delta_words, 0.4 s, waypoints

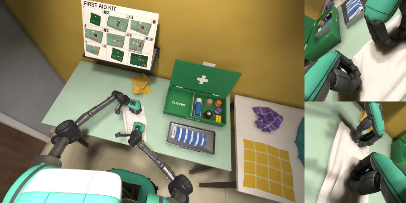R -55 1004 322, -1 100 0, 11 0 99, 8, tips 15 36 125, 21 58 126, 4 59 125, -12 59 122, -28 61 110. L -69 1004 462, 1 100 0, -99 1 11, 2, tips 16 -37 124, 21 -54 125, 4 -54 125, -13 -51 122, -28 -53 109. Base. Camera 1019, 5 87 48, 100 -5 0

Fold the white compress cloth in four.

R left 14 down 3 near 13 cw 10 open 3t501498501i500500499m500500500r500501500l500501500 L right 12 down 2 near 10 cw 10 open 2t500500500i500498501m500497500r500499500l500500500 B500500500
